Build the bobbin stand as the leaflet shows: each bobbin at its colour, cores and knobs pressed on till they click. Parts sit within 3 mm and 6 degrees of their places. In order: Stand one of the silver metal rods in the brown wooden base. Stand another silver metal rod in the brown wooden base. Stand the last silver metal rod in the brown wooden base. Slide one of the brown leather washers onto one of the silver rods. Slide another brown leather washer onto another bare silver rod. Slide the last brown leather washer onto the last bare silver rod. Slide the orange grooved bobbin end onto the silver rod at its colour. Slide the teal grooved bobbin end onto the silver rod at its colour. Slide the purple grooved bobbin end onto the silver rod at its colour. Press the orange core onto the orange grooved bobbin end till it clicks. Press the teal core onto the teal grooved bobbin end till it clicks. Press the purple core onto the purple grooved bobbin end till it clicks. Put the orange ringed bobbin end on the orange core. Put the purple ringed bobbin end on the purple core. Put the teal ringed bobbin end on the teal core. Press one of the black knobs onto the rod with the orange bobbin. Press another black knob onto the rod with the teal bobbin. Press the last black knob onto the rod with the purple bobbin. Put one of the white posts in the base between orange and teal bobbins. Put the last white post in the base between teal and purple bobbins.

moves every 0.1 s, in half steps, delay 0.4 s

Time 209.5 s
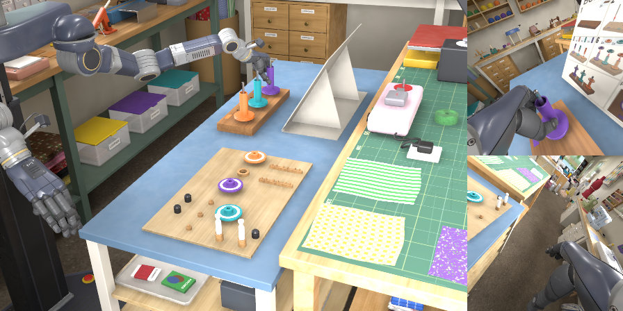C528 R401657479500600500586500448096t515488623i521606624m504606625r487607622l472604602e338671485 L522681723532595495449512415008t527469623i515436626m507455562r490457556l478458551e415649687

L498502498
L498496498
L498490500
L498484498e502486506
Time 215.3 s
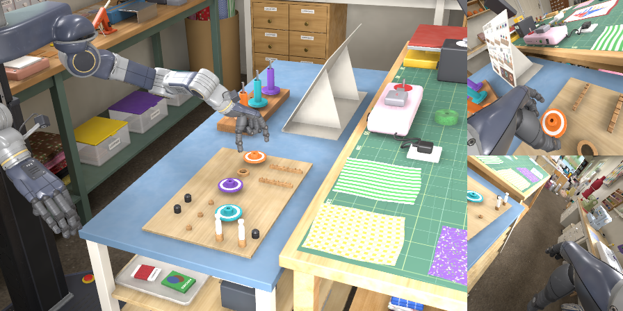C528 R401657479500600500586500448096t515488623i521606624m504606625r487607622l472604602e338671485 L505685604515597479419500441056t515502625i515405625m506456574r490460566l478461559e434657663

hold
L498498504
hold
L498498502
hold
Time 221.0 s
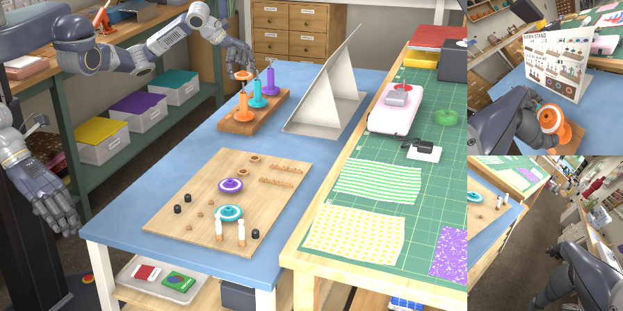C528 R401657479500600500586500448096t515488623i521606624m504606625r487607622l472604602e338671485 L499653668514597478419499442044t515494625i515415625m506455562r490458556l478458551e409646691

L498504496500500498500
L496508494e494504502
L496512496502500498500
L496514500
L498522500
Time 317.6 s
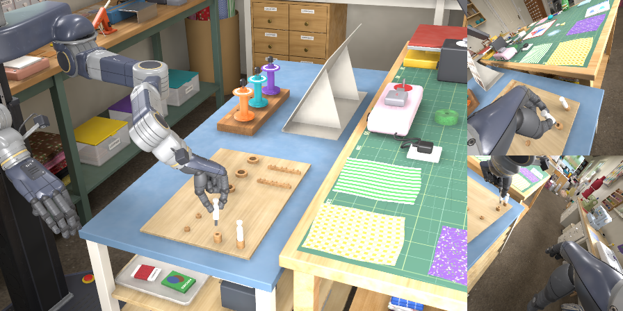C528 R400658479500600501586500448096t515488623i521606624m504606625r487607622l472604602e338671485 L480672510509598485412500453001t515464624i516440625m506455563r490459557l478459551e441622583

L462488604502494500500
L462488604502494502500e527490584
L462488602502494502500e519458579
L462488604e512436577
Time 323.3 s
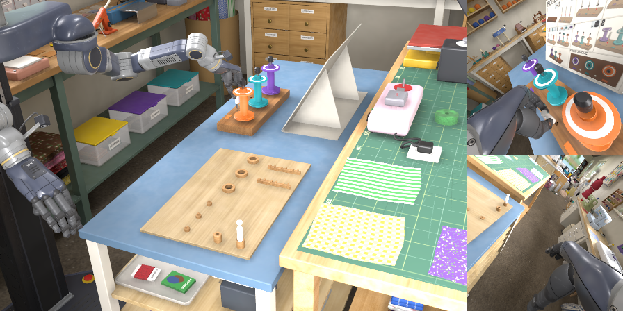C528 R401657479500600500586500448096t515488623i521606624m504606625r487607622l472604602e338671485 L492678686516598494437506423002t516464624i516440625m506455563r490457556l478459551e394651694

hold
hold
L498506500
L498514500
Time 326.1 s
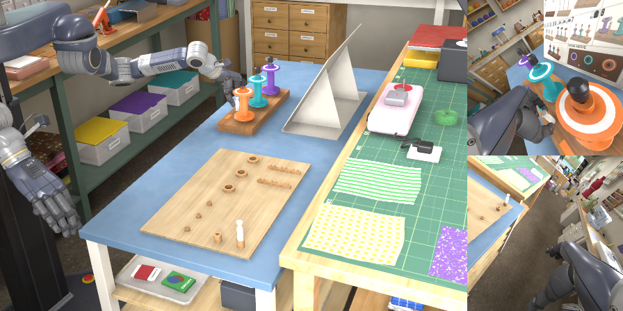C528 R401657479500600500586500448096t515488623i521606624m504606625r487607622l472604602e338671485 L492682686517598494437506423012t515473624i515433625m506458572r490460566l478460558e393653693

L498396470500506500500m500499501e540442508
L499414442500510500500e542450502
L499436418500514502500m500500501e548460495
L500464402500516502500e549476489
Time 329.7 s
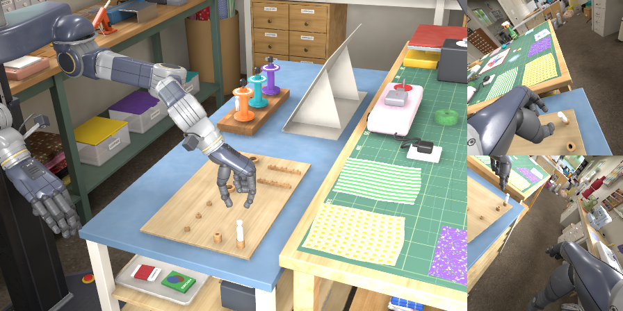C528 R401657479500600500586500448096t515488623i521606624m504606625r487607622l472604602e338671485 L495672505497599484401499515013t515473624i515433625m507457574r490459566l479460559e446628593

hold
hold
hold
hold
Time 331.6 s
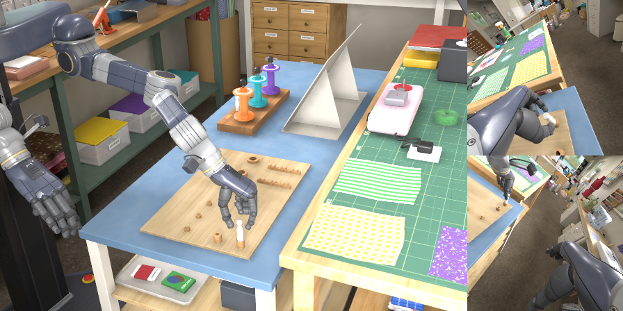C528 R401657479500600501586500448096t515488623i521606624m504606625r487607622l472604602e338671485 L495684502497598483401500516013t515473624i515433625m507457574r490459566l479460559e444633591

Lt500496500i500505500
hold
Lt500496500i500505500
Lt500496500i501505500
Li501505500
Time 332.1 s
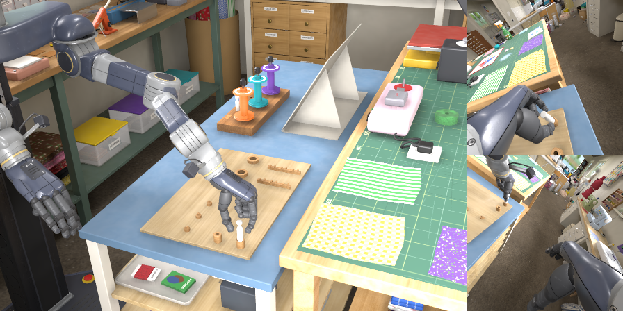C528 R401657479500600501586500448096t515488623i521606624m504606625r487607622l472604602e338671485 L495684502497599483401500516010t515471624i515436626m507457574r490459566l479460559e444634591

Lt500496500i501505500
Lt500499500i500502500
Lt500495499i500505498m500500499r500500499
Lt501491497i501510496m500500497r500500497l500500497
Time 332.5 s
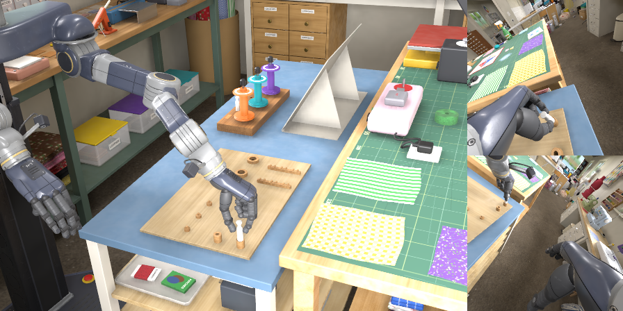C528 R401657479500600501586500448096t515488623i521606624m504606625r487607622l472604602e338671485 L495684502497598483401500516004t515468624i516441626m507457574r490459566l479460559e444634591

Lt501490497
Lt501489497i502510497m500500497r500500497
Li502510497m500500497r500500497l501499498
L498492504t501489497i502511497m500500497l501499498
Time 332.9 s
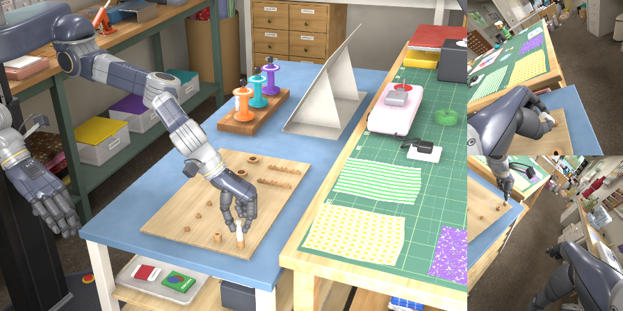C528 R401657479500600501586500448096t515488623i521606624m504606625r487607622l472604602e338671485 L495684502498598483401500516002t515467624i516442625m507457573r490459565l479460558e444634591

L498482504i501511496m500500497r500500497l500499498
L500468504i501512496m500500497l500500498
L500460504m500500497r500499497l500500498
L498458502t502488496i502511496m500500497l500499498
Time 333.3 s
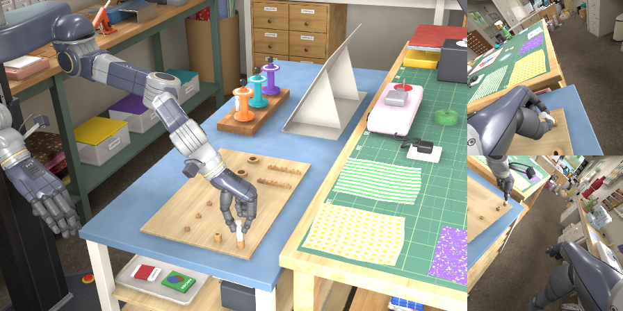C528 R401657479500600501586500448096t515488623i521606624m504606625r487607622l472604602e338671485 L495684502497599483401500516002t515466624i516442626m507457569r490459561l479460555e444634591

L498462502
L498472504m500499498r499499498l500499499
hold
L500496504
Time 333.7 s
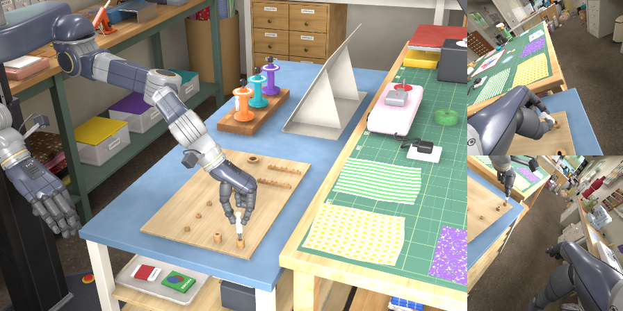C528 R401657479500600501586500448096t515488623i521606624m504606625r487607622l472604602e338671485 L495675502498598483401500516002t515466624i516443626m507456565r490459558l479459552e445631591

hold
hold
L495490522500498500500e511496519
L489484547500494500500e523500547
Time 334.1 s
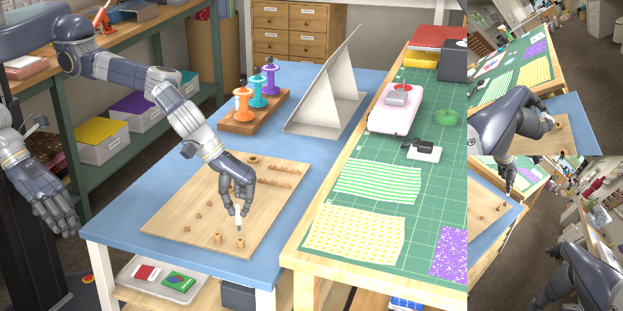C528 R401657479500600501586500448096t515488623i521606624m504606625r487607622l472604602e338671485 L495673502498599483401500516002t515466624i516443626m507455564r490458556l478458551e445629591

L483480577500490500500e532504572
L480480595500490502500e531510588
L478480605500488502500e527508594
L478480607500486500500
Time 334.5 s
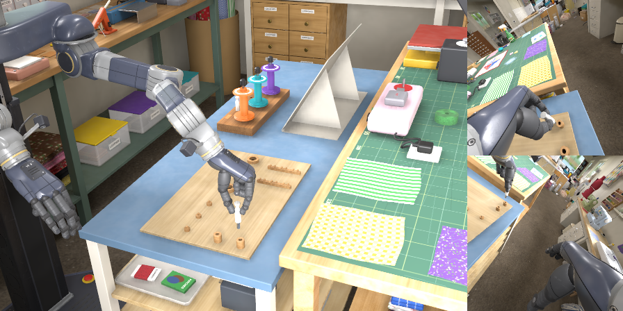C528 R400658479500600501586500448096t515488623i521606624m504606625r487607622l472604602e338671485 L494671506498599483401501514002t515466624i516443626m507455564r490458556l478458551e448629596

L478480607500486500500
L478480607502488502500
L478480607502488502500e501502582
L478480607502486502500e497498584
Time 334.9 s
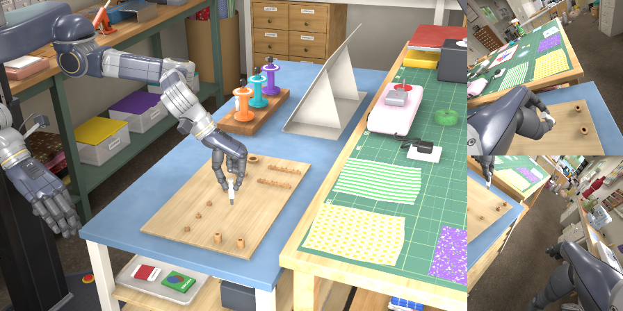C528 R401657479500600501586500448096t515488623i521606624m504606625r487607622l472604602e338671485 L490667528500598482400501505002t515466624i516443626m507455564r490458556l478458551e453631616

L478480607502486500500e491502582
L478480607502486500500e485508581
L478478605500486502500e481502581
L480478605500486502500
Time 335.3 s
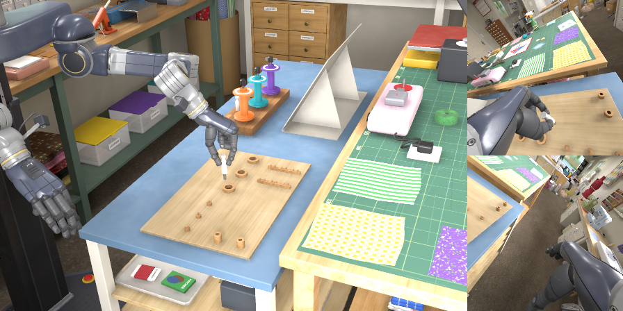C528 R401657479500600501586500448096t515488623i521606624m504606625r487607622l472604602e338671485 L484662554502598482400501494002t515466624i516443626m507455564r490458556l478458551e454632635

L484480607502486502500
L486480607502488502500
L488480607502486500500e457498584
L490482608500486500500e449474587
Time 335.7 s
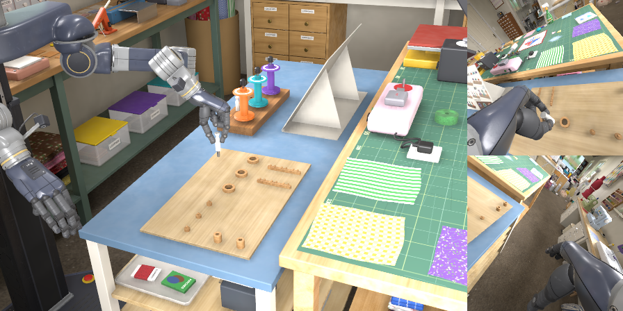C528 R401657479500600501586500448096t515488623i521606624m504606625r487607622l472604602e338671485 L481658574503598482401501485002t515466624i516443626m507455564r490458556l478458551e449633653

L492482608500486500500e441476585
L494482608502486500500e435492576
L498482606502484500500e434502566
L502484606500484502500e433506556
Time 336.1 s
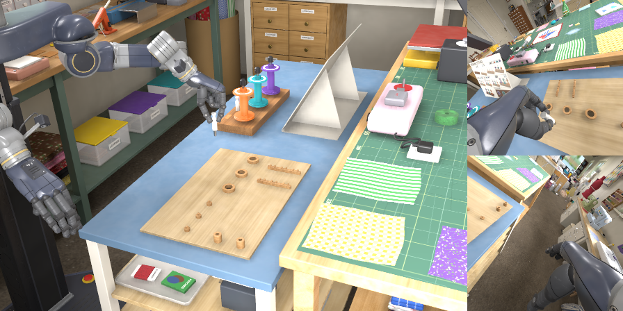C528 R401657479500600500586500448096t515488623i521606624m504606625r487607622l472604602e338671485 L478654600505598483404501473002t515466624i516443626m507455564r490458556l478458551e439632672

L506484607500484502500e433508548
L510484607500484500500e431508544
L512486605502486500500e438506534
L514486605502484500500
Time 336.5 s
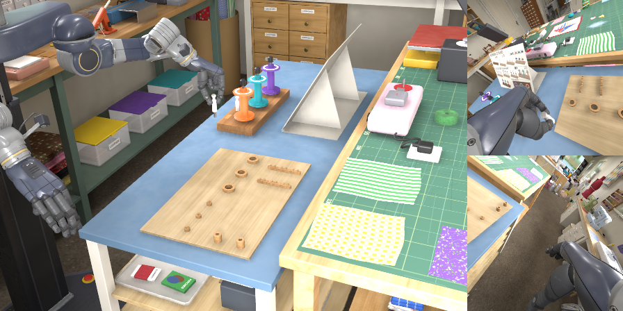C528 R401657479500600500586500448096t515488623i521606624m504606625r487607622l472604602e338671485 L478651620507598484407500464002t515466624i516443626m507455564r490458556l478458551e424632687

L520486603502484500500
L524488604500484500500
L526488604500484498500
L530490602502482498500
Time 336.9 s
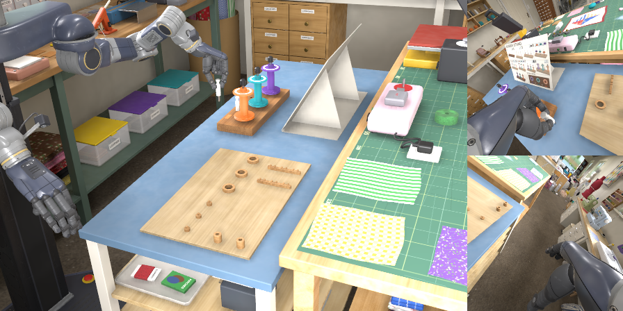C528 R401657479500600500586500448096t515488623i521606624m504606625r487607622l472604602e338671485 L481648644508599485412500453002t515466624i516443626m507455564r490458556l478458551e410634695

L532490600502482500500
L534490598500484500500e494488506
L534490598500484498500e498484504
L534490600502482498500e504482502
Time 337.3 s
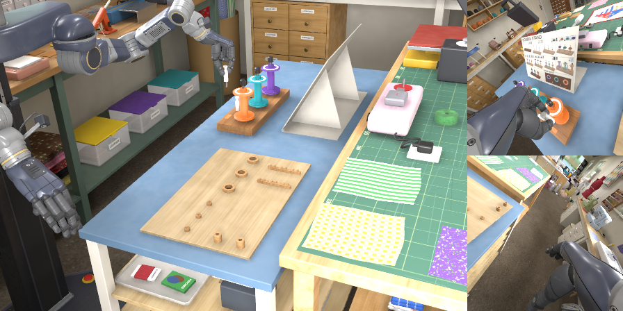C528 R401657479500600500586500448096t515488623i521606624m504606625r487607622l472604602e338671485 L487646667510599486418500443002t515466624i516443626m507455564r490458556l478458551e404635697

L536492600502482498500e512484499
L536500596502484498500e516486497
L535520590502486498500e516496495
L529544582502486498500e514512493
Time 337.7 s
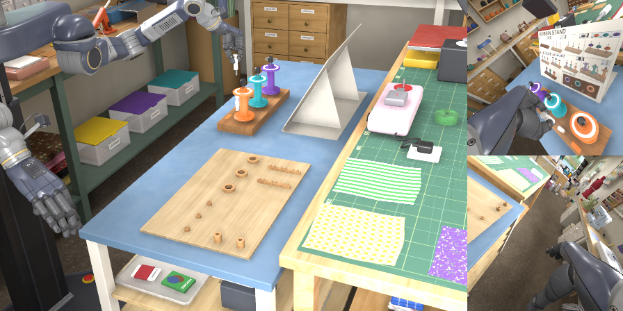C528 R401657479500600500586500448096t515488623i521606624m504606625r487607622l472604602e338671485 L496644692511599488427500431002t515466624i516443626m507455564r490458556l478458551e403632698

L520570561502488498500e506528492
L514590539e498542492
L507598516500496498500e492548492
L500596502500498500500
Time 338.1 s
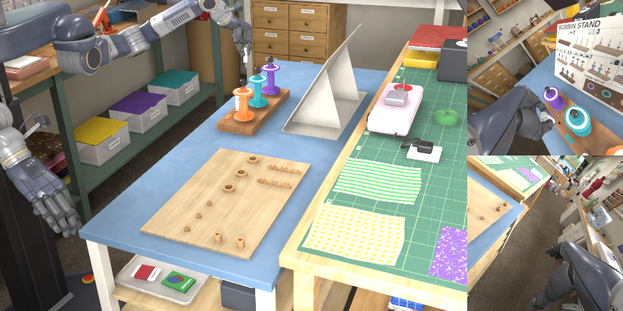C528 R401657479500600500586500448096t515488623i521606624m504606625r487607622l472604602e338671485 L503649709513599489434500425002t515466624i516443626m507455564r490458556l478458551e407631697

L498576498
L498552498
L496526498
hold
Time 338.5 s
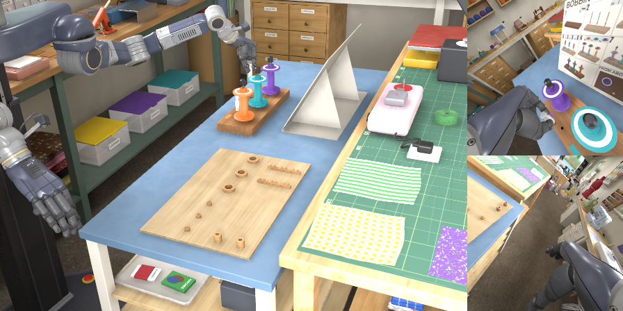C528 R401657479500600500586500448096t515488623i521606624m504606625r487607622l472604602e338671485 L505672715512599490437500423002t515466624i516443626m507455564r490458556l478458551e405640695

hold
hold
hold
hold
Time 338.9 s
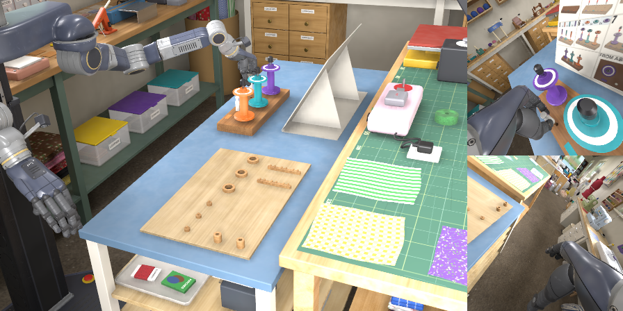C528 R401657479500600500586500448096t515488623i521606624m504606625r487607622l472604602e338671485 L505677714513599490437500423002t515466624i516443626m507455564r490458556l478458551e404645694

hold
L498496498
hold
hold
L496498498
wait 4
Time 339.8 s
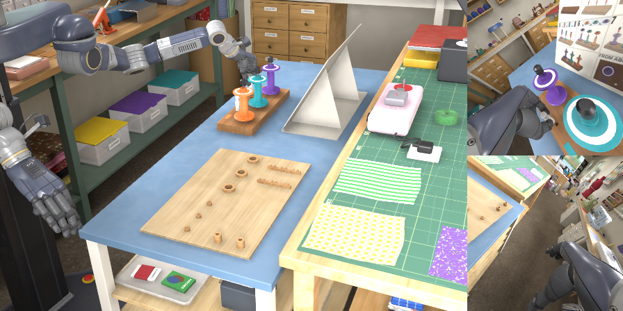C528 R401657479500600500586500448096t515488623i521606624m504606625r487607622l472604602e338671485 L505677714513599490437500423002t515466624i516443626m507455564r490458556l478458551e404645694

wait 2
L498502498502500498500
L498508496502500496500
L498510498
L498510498
hold
L498500500
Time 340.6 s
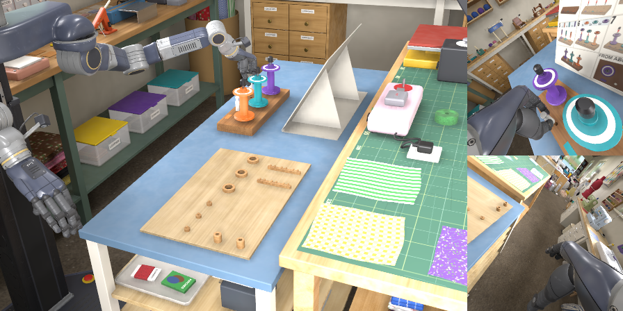C528 R401657479500600500586500448096t515488623i521606624m504606625r487607622l472604602e338671485 L505678714514599491437502423002t515466624i516443626m507455564r490458556l478458551e404646694

hold
hold
L498506498
L498514498
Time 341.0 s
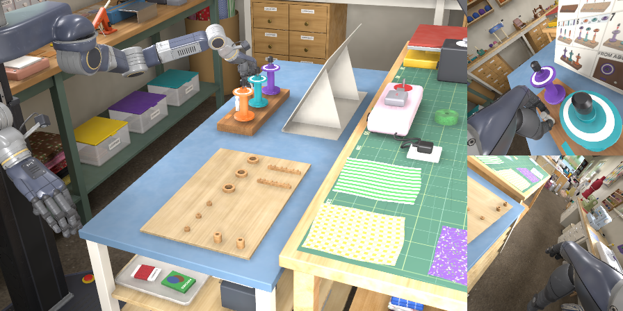C528 R401657479500600500586500448096t515488623i521606624m504606625r487607622l472604602e338671485 L505680714514599491437502423002t515466624i516443626m507455564r490458556l478458551e404647693

L496518500
L496516500
L498510500e498500500
hold
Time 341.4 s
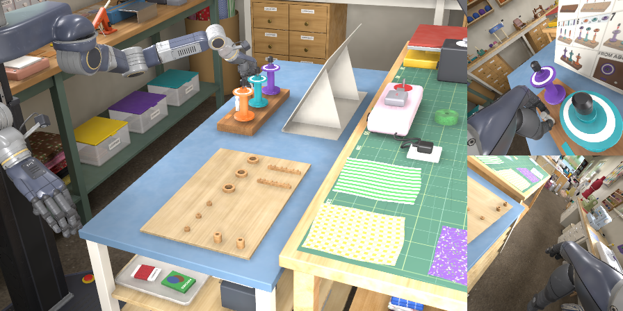C528 R401657479500600500586500448096t515488623i521606624m504606625r487607622l472604602e338671485 L505681714514599491437502423002t515466624i516443626m507455564r490458556l478458551e404648693

hold
hold
Lt501494498i501506498
Lt499500500i500500501
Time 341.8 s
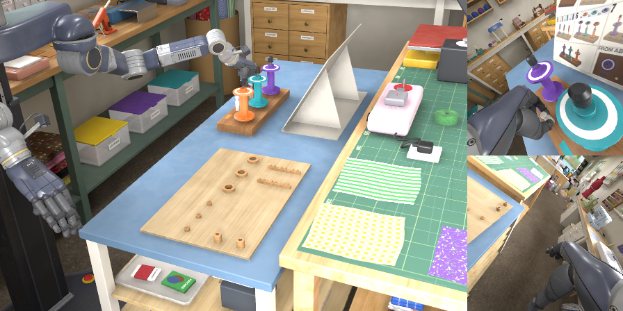C528 R401657479500600500586500448096t515488623i521606624m504606625r487607622l472604602e338671485 L505684714514599491437502423002t515466624i516443626m507455564r490458556l478458551e403648693

Lt500501500i500499500
Lt500503500i500498499
Lt500504500i499497499
Lt500507500i499491500m500500502r500501502l500501501
Lt500504500i499493500m500501505r501503503l501502505
Lm500501504r500501506l500501503
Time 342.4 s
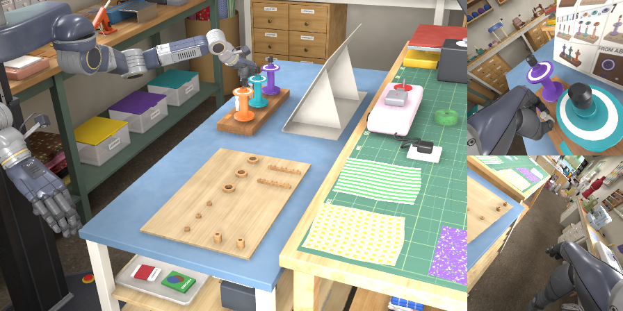C528 R401657479500600500586500448096t515488623i521606624m504606625r487607622l472604602e338671485 L505684714514599491437502423005t515468624i516441626m507455564r490458556l478458551e403648693

Lm500502505r500500504l501502503
Lm500502504r500501503l501502503
Lr500500502
Lm499500502r500500502l500500502
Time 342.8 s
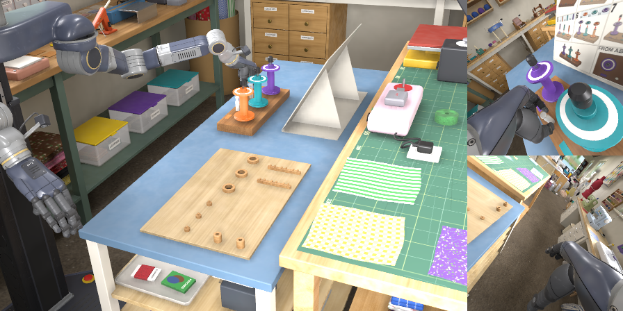C528 R401657479500600500586500448096t515488623i521606624m504606625r487607622l472604602e338671485 L505684714514599491437502423014t515473624i515434625m507456567r490460559l478460554e403648693

L496484500r500500502
L496462500m500499501r500500502l500500501
L492436502m500499501l500500502
L484416505m500499501r500499501e499460516
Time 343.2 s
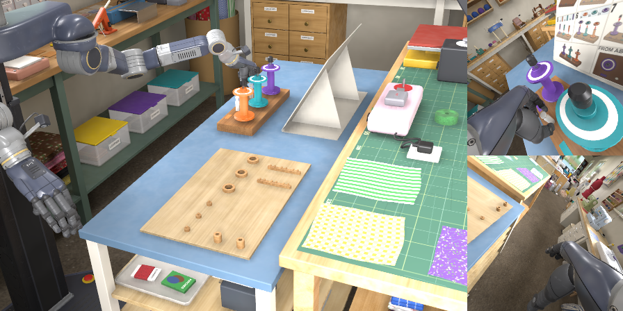C528 R401657479500600500586500448096t515488623i521606624m504606625r487607622l472604602e338671485 L505684714514599491437502423013t515473624i515433625m507458571r490460563l479462557e403648693

L467412514m500499501e485456521
L444424525m500499501e469476518
L438446526m500499501e467504508
L451466521e480520499
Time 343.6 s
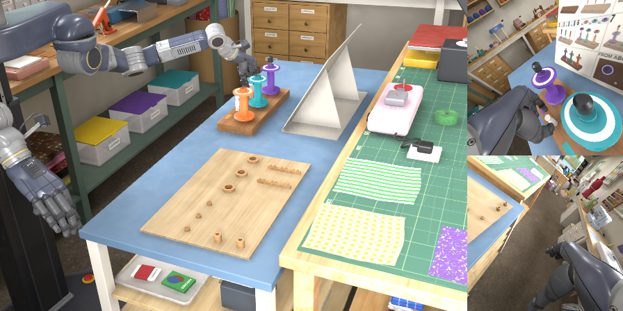C528 R401657479500600500586500448096t515488623i521606624m504606625r487607622l472604602e338671485 L504672714514599491437502423013t515473624i515433625m506457573r490460566l478461559e403643695

L471484512e492514498
L488494505e498506498
hold
L498498498
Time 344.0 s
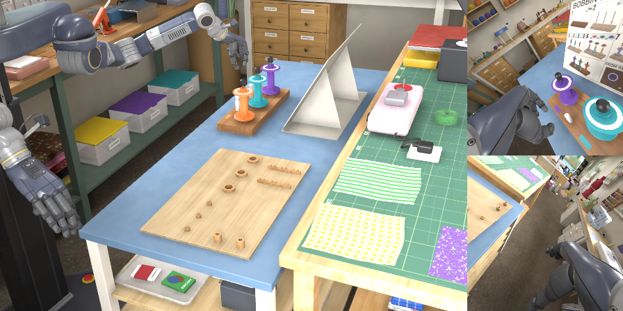C528 R401657479500600500586500448096t515488623i521606624m504606625r487607622l472604602e338671485 L494660719515598491437502423014t515473624i515433625m506457574r490460566l478461560e397642697

hold
hold
hold
hold
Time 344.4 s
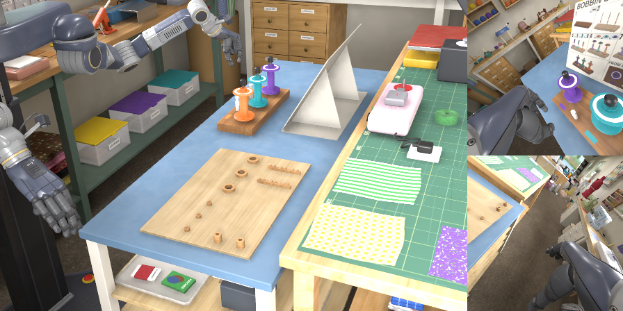C528 R401657479500600500586500448096t515488623i521606624m504606625r487607622l472604602e338671485 L492659720514599491437502423014t515473624i515433625m506456574r490460566l478461560e396643697

hold
hold
hold
hold
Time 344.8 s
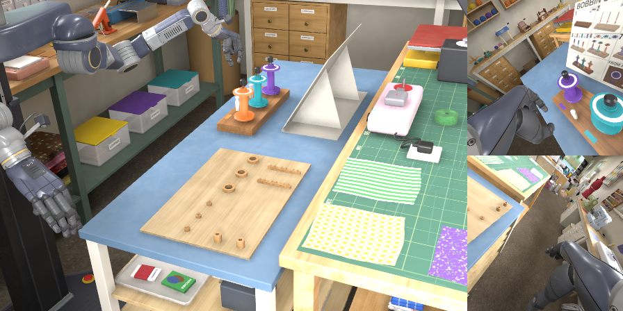C528 R401657479500600500586500448096t515488623i521606624m504606625r487607622l472604602e338671485 L492659720514599491437502423014t515473624i515433625m506456574r490460566l478461560e397643697

hold
hold
hold
